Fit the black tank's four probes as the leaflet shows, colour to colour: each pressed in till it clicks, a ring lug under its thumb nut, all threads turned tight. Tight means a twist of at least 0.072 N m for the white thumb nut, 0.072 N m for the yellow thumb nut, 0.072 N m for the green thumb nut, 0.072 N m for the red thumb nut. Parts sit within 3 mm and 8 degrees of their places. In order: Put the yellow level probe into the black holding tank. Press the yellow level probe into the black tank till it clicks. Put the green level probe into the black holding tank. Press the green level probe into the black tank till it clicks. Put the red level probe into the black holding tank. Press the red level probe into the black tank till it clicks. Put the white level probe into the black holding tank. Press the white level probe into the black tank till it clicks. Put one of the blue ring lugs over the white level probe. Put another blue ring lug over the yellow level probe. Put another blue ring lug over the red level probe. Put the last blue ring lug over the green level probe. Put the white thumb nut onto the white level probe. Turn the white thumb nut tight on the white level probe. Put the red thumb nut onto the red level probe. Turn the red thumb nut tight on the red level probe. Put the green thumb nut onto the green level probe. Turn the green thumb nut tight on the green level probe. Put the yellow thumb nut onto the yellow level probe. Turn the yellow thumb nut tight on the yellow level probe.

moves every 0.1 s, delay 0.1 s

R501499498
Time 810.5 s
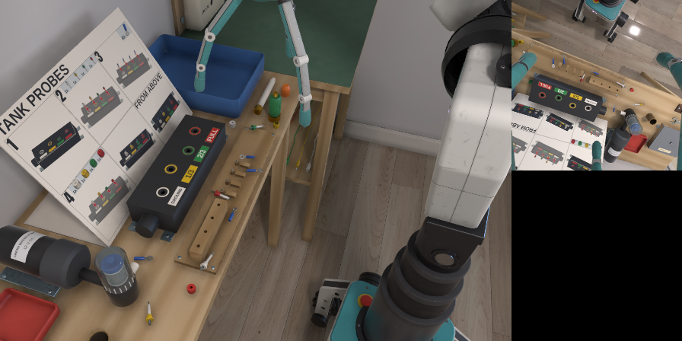C548 R506602385500600500455500410175t500404700i583548700m417548700e541545467

B499504500
B495513500
B489526500
B484539500
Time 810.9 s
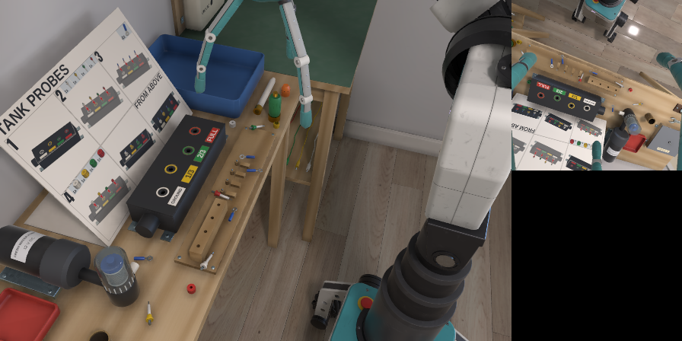C548 R506602382500600499455499410175t500404700i583548700m417548700e541545461

R498500491 B480550500
B478556500
B477559500
B477557500
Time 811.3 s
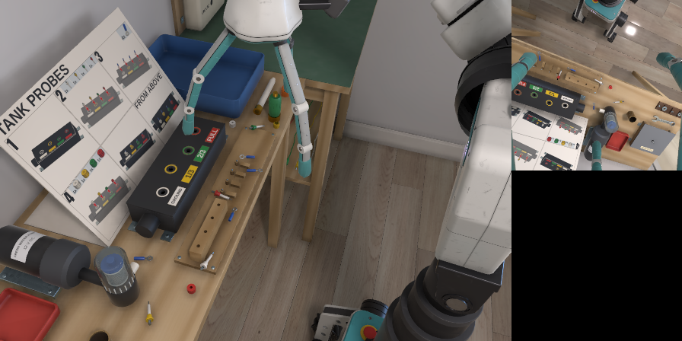C548 R503602354500600500456500410175t500404700i583548700m417548700e538545436

B478553500
B481545500
B485536500
B490524500
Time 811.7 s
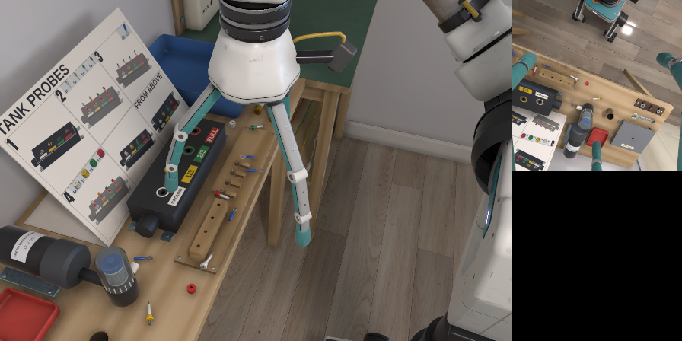C548 R501602333500600500456500410175t500404700i583548700m417548700e538545417

B495511500
hold
hold
hold
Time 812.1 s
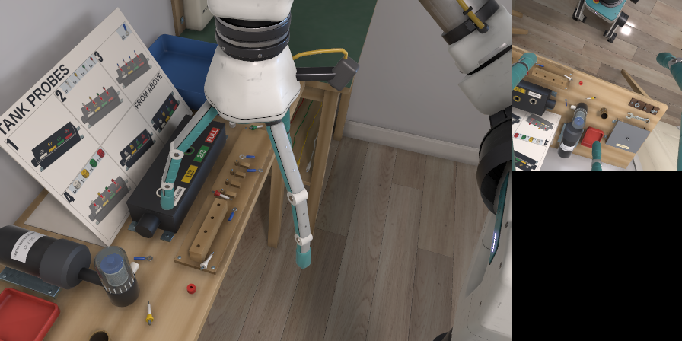C548 R502602332500600500455500410175t500404700i583548700m417548700e538545415

hold
hold
hold
R500499497
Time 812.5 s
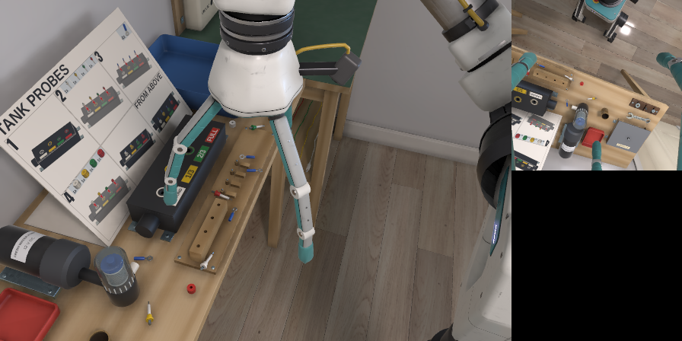C548 R502602331500600500455500410175t500404700i583548700m417548700e537545414

hold
hold
R499503504500502500500t500502500i498499500m502499500
R497507510500504500500t500508500i493496500m507496500
R495512518500506500500t500512500i490494500m510494500
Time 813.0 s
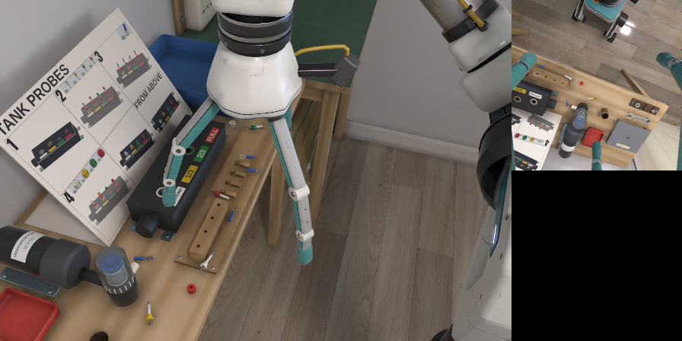C548 R501602332500600500455500411175t500405700i582547700m418547700e538546415

R493514524500507500500t500511500i490494500m510494500
R492517529500509500500t500511500i491495500m509495500
R491520532501510500500t500511500i490495500m510495500
R491522534501511500500t500511500i491495500m509495500
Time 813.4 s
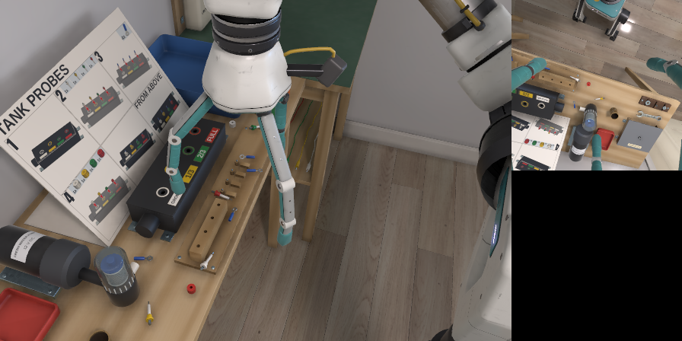C548 R499607340500600499447500415146t500421700i569540700m431540700e540550422

R490522534501511500500t500511500i491495500m509495500
R490522535500511500500t500511500i491494500m509494500
R490522535500511500500t500511500i490494500m509494500e514517525
R490522535500511500500t500511500i490494500m510494500e515516524
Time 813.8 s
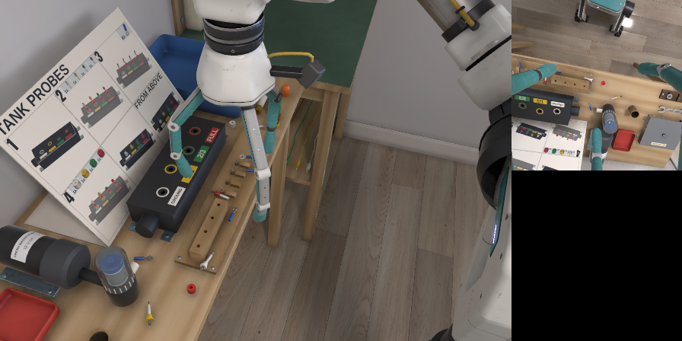C548 R496615352501600500437500422118t500435700i557533700m443533700e544555430

R490522535501511501500t500511500i490494500m510495500e515515522
R490522535501511501500t500511500i490494500m510495500e514515520
R490522535501511501500t500512500i490494500m510494500
R490522535500511500500t500512500i490494500m510494500
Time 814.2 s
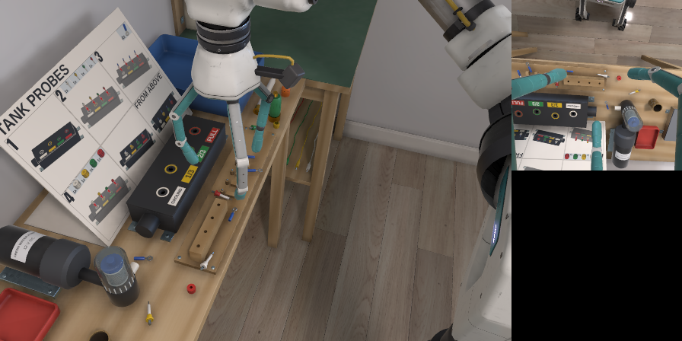C548 R492622364500600500428500431089t500450700i544525700m455526700e549560436

R490522535500511500500t500512500i490494500m510494500
R490522536500511500500t500512500i489494500m511494500
R490522535501511500500t500512500i489494500m511494500
R490522535501511500500t500513500i489494500m511494500
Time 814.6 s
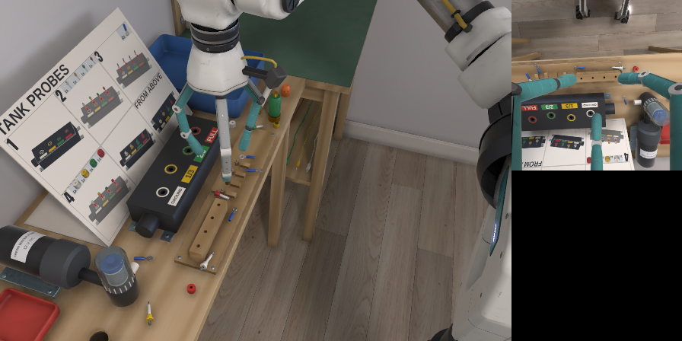C548 R489630376500600499420500440059t500466700i532518700m468519700e553566442

R490521535501511500500t500513500i489494500m511494500
R491521534501511500500t500506500i489494500m511493500
R491520532501510501500t500505500i495497500m505497500
R492518528501509501500t500502500
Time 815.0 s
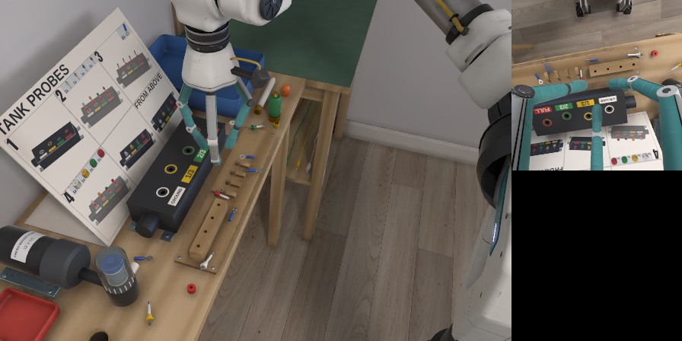C548 R486637388501600500413500451029t500479700i518511700m482511700e556571446

R493515524500508501500t500509498i492495497m508496497
R494511519500506500500t500501500i498499500m502499500e507507507
R496509515500505500500
hold
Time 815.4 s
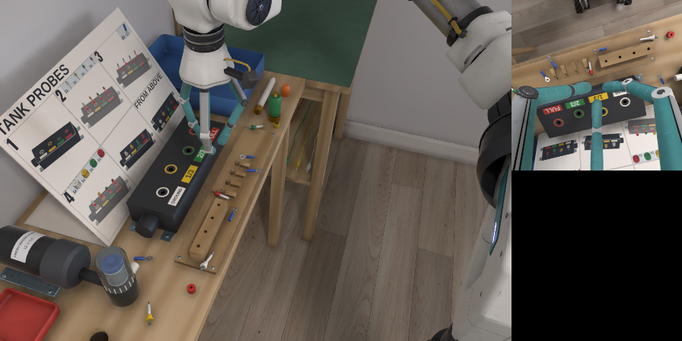C548 R483642396500600500409500458019t500484699i514508699m486508699e558574448

R499502503t500499500
R500500500
hold
hold
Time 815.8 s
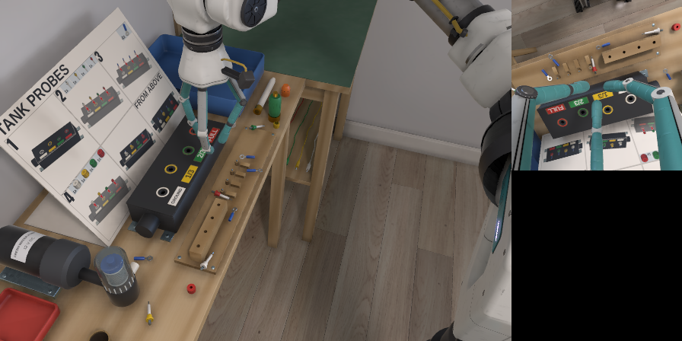C548 R483644398500600500408500460023t500482700i515509700m484509700e559574449

hold
hold
R501498498
R501498497
hold
R500498497
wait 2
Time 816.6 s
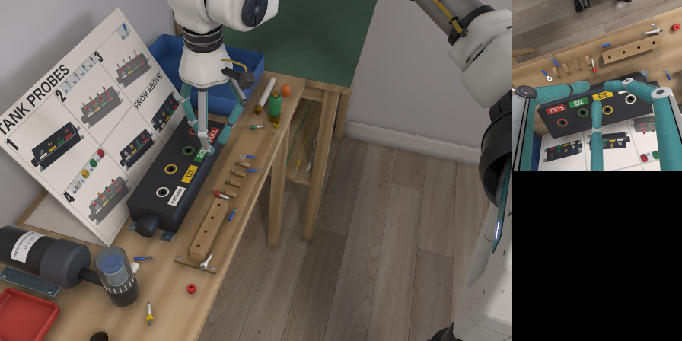C548 R483643397500600500408500460023t500482700i515509700m484509700e559574448

hold
R504503484500504500500
R507509468500509500500
R510515448500515500500
R510519435500520500500e472496482
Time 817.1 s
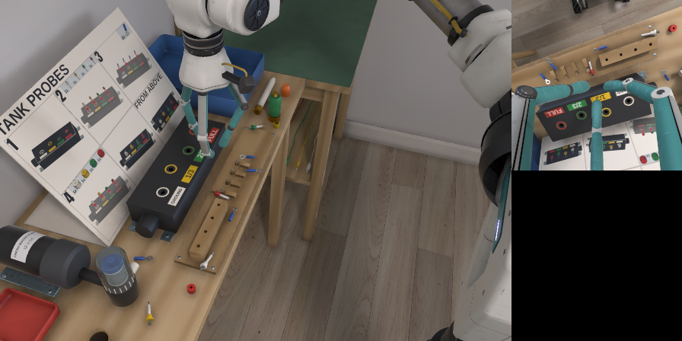C548 R484645392500600500406500465023t500482700i515509700m484509700e555574447

R505519429500526500500e465493474
R499517428500532500500
R491513430500538500500
R486512432500542500500
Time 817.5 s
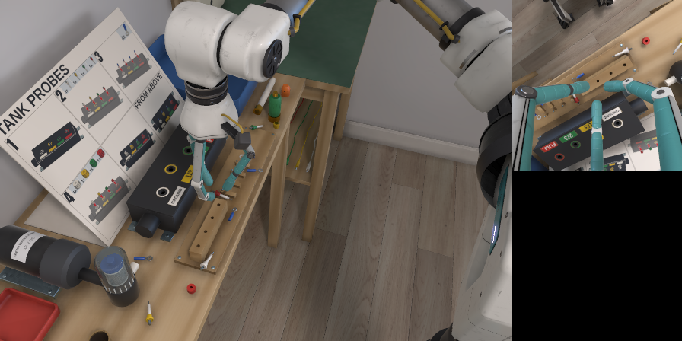C548 R485651370500600501400500494023t500482700i515509700m484509700e542571437

R481511434500545501500
R478510436499545501500e459493452
R476512438499546501500
R472515442499544501500
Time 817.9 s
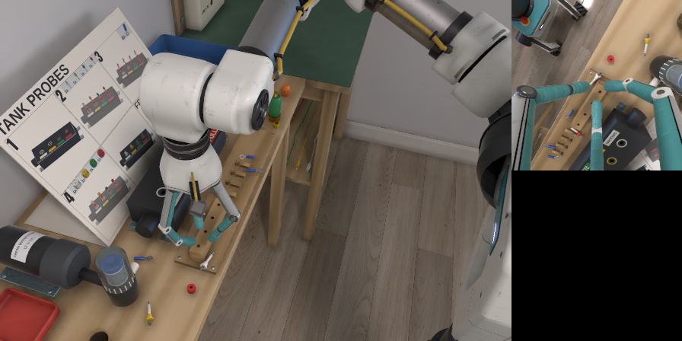C548 R478655349500600501409500542023t500482700i515509700m484509700e528569421

R464524451500534501500
R457531461500522501500
R458533473500511501500
R465528483499506501500
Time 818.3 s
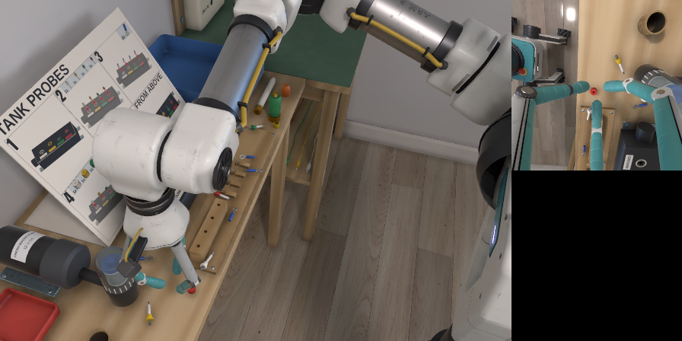C548 R466663333501600501431500572023t500482700i515509700m484509700e517574405

R478518491
hold
hold
hold
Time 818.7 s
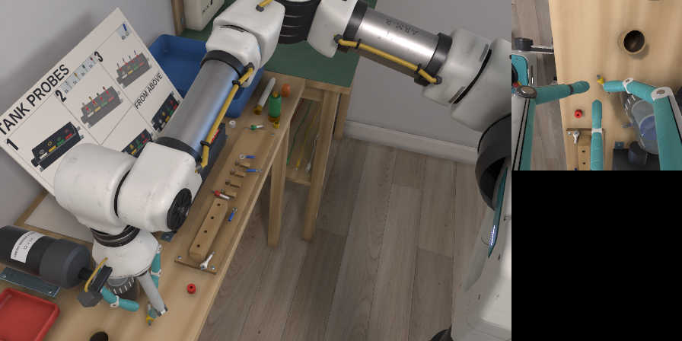C548 R459669330500600500433500574023t500482700i515509700m484509700e514578402

hold
hold
R499513501501498500500e498506498
R498526502501497500500e497513499
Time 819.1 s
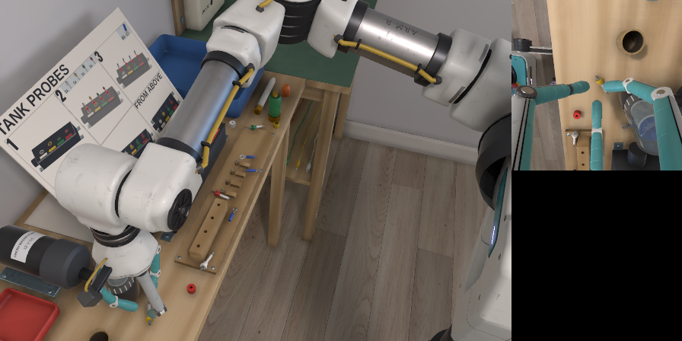C548 R459670331500600500433500574023t500482700i515509700m484509700e514578402

R498536503501496500500e496518499
R499536502
R500529500
R501522499
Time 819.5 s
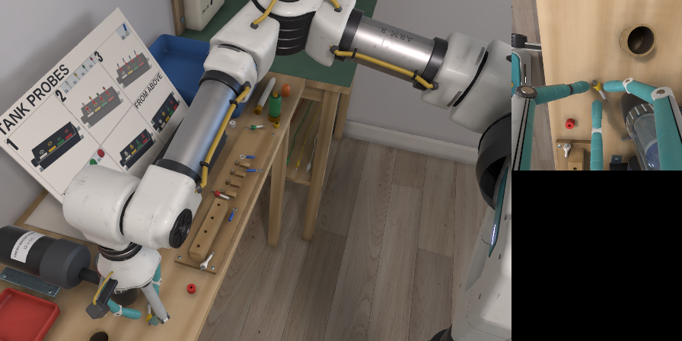C548 R458681332500600501430500572023t500482700i515509700m484509700e513584401

R500513498
hold
R501502499
hold
